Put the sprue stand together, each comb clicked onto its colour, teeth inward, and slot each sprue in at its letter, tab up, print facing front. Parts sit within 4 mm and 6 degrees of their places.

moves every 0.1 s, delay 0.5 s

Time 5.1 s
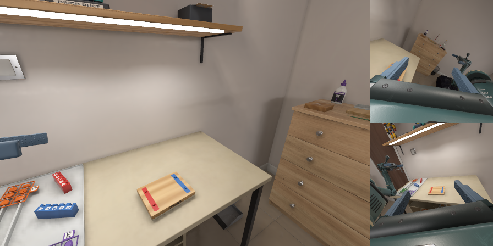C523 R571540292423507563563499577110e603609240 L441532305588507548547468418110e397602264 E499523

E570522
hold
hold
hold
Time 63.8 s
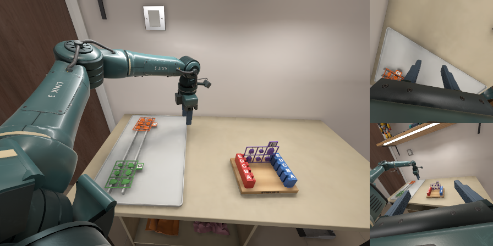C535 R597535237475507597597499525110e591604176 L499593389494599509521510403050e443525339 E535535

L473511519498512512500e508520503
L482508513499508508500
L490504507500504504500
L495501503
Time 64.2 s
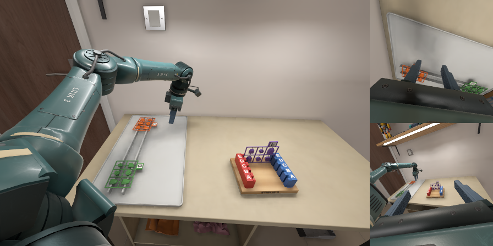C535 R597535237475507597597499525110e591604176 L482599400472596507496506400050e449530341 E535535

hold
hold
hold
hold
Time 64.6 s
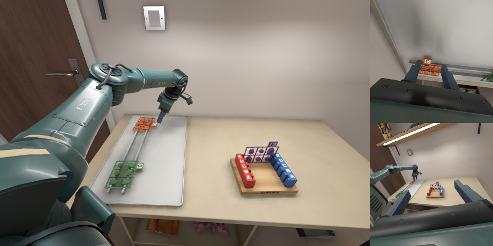C535 R597535237475507597597499525110e591604176 L470604408457590510478500402050e453537342 E535535

L497504502500498500500
L494509504500496500491
L490517506500494500500
L487522507500494500500
L487523506500496500500
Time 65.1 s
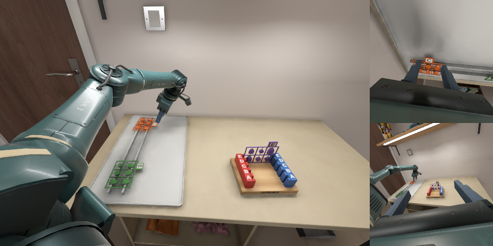C535 R597535237475507597597499525110e591604177 L468604409456589511477500403050e453537342 E535535

L489520504500497500500
L493513502
L496507501
L498503500
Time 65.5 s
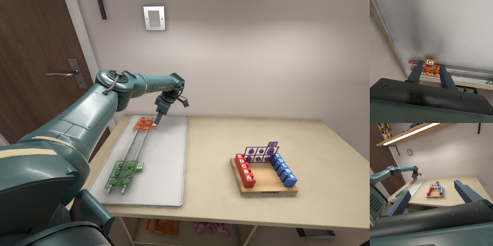C535 R597535237475507597597499525110e591604177 L466608411456589508482500402041e455540342 E535535

hold
hold
L500500500500500500484
hold
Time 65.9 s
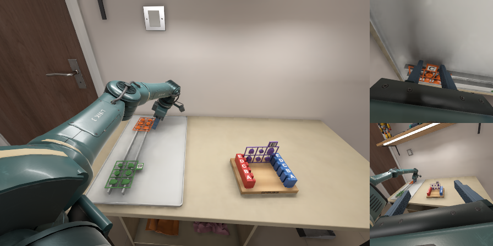C535 R597535237475507597597499525110e591604176 L461616412455589506487500401041e458547342 E535535

hold
hold
hold
hold
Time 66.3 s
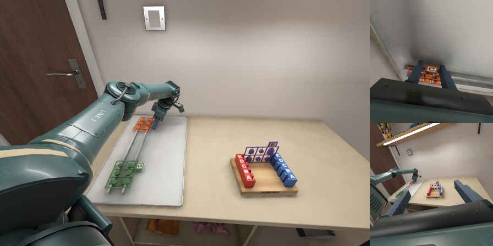C535 R597535237475507597597499525110e591604176 L461617412455589506487500401040e458548342 E535535

L501495500500498498500
L501488499500496496500
L502478498500492493500
L505472497500488490500
L509470492501487489500
L514471487502486488500
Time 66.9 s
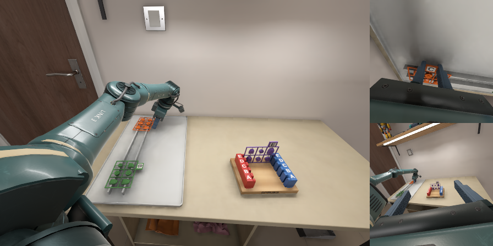C535 R597535237475507597597499525110e591604177 L461617412455589506487500401027e458548342 E535535

L519476480503486488500
L524482474504486489500
L528485470505486489500
L529486469506486489500
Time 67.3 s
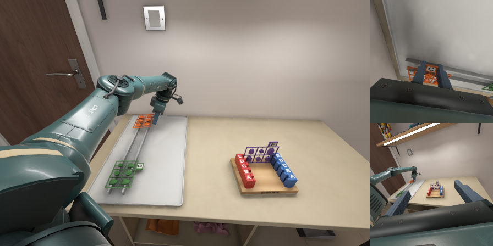C535 R597535237475507597597499525110e591604176 L462609412464593502498501400027e454543342 E535535

L529486468506486489500
L529487469506486489500e478493491
L530487469506485488500e480495491
L529487469506485489500e483497492
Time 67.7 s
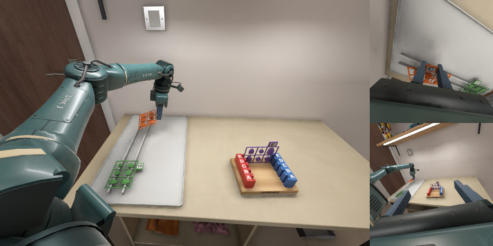C535 R597535237475507597597499525110e591604177 L470599403481598501520505402027e440534340 E535535

L529488469506486489500e488497494
L529489469506486489500
L528490469507486490500
L528490470508485490500
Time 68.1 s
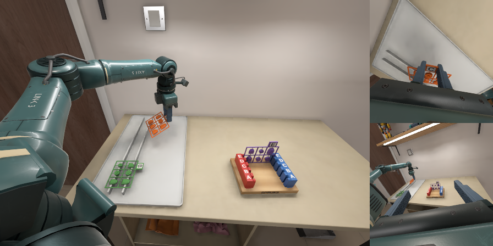C535 R597535237475507597597499525110e591604176 L483593390498600509541509409027e427531336 E535535

L528491470509485491500
L527492471509486492500
L527493471509486492500
L527494471510485492500e524489508
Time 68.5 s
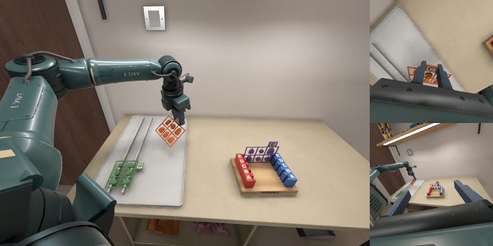C535 R597535237475507597597499525110e591604177 L496588376512597519561508421027e421530333 E535535

L526495471510485492500e531487509
L526494471511485493500e542484509
L526495471511485493500
L526496471511485494500
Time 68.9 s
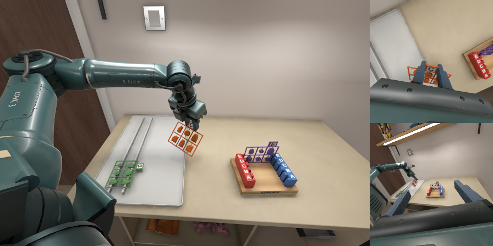C535 R597535237475507597597499525110e591604176 L508583363519591536577509437027e423528333 E535535

L525497472511486494500
L524497472511486495500
L524498472511485496500e570491489
L523499472511486496500e571484477
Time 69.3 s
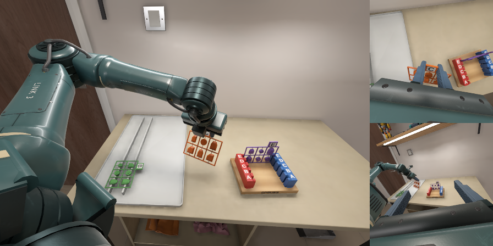C535 R597535237475507597597499525110e591604176 L520581350520582554589507456027e437523337 E535535

L520499474511487496500e564481470
L517499478510489497500e553483468
L512499485506493498500e535488475
L506499492503496499500e518492485
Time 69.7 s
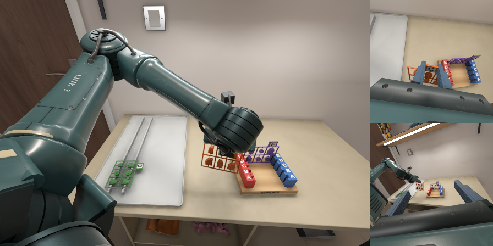C535 R597535237475507597597499525110e591604176 L531579337514569571597505477027e463519338 E535535

L502500497e507496493
hold
hold
hold
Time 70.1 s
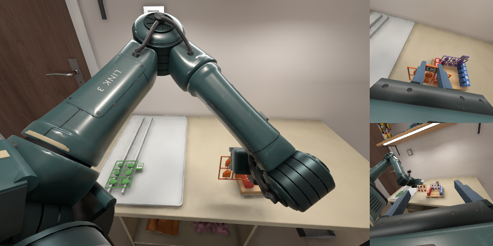C535 R597535237475507597597499525110e591604176 L540578326502556583600501497027e491512326 E535535

hold
L505500503501500500500e503498497
L511500507502500500500e506495493
L520500513503500500500e511494488
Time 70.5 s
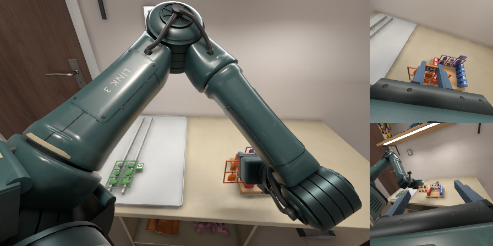C535 R597535237475507597597499525110e591604176 L542578324500554584600500500027e496509322 E535535

L528499518504500500500e514499488
L535499521504500500500e516506490
L537500522504500500500
L534500522505500500500
L530502519504501500500e515516496
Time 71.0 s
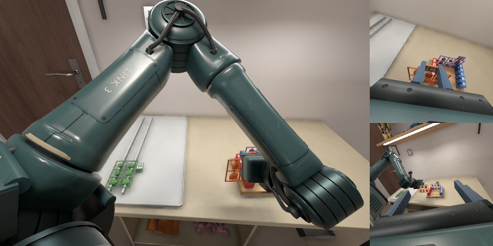C535 R597535237475507597597499525110e591604176 L544578326500552585600500500027e497509321 E535535

L520508513503501500500e511517499
L510514506
L504515502
L501512500
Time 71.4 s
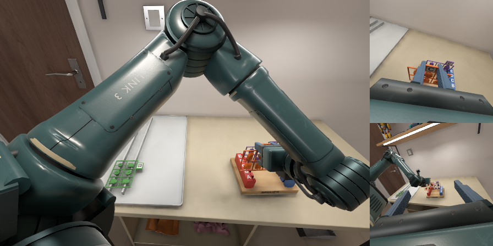C535 R597534237475507597597499525110e592604176 L558577334499547588600500501027e503510316 E535535

L499508500
L500505500
L500503500
hold
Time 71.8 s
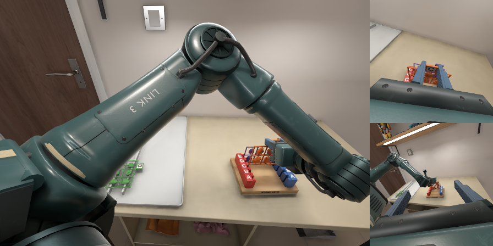C535 R597535237475507597597499525110e592604176 L567580340499543590600501500027e509517315 E535535

hold
L500503500
L500507500
L500512500
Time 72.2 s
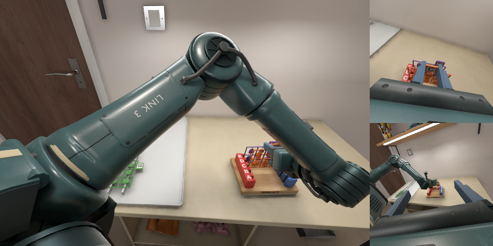C535 R597535237475507597597499525110e592604176 L567584341500542591600500500028e510519315 E535535

L500515500
L500513500
L500509500
hold
